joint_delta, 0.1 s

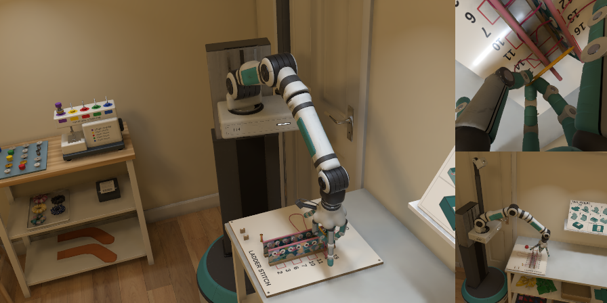R joints -16 59 72 3 61 -84, 643 176 85, -20 -1 -98, -13 99 2, 4, tips 0 -10 146, 101 -33 139, 7 8 147, -7 8 146, -101 -33 139. Torso joints 738. Base. Camera 1838 -166 1095, -88 4 -48, 9 99 -9

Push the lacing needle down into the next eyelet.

R437576359364588628496t500502499i504499497m498498499r502498499l497499497 B500500500
